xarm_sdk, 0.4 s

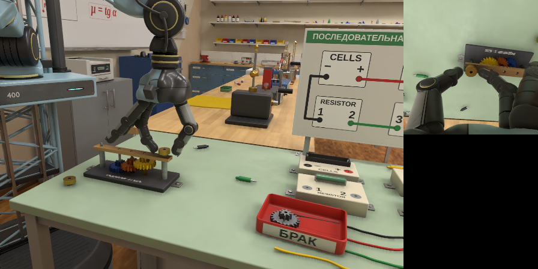R 744 64 917, -1 0 -100, -90 -43 1, 34, tips 0 -29 176, 30 122 159, 0 27 178, -30 124 157. Camera 1235 -385 1148, -62 73 -29, 76 65 3
arm.set_servo_cartesian([744.1, 64.2, 917.2, 179.6, -0.1, -64.6])
arm.set_gripper_position(187)
arm.move_thumb(0.0, -29.4, 175.6)
arm.move_index(30.3, 122.2, 159.3)
arm.move_middle(0.0, 27.5, 178.1)
arm.move_ring(-30.3, 124.3, 157.3)

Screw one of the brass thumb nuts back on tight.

arm.set_servo_cartesian([744.0, 63.3, 916.8, 179.6, 0.0, -65.4])
arm.set_gripper_position(176)
arm.move_thumb(0.0, -28.4, 175.6)
arm.move_index(30.3, 125.1, 156.5)
arm.move_middle(0.0, 25.5, 178.1)
arm.move_ring(-30.3, 124.3, 157.2)
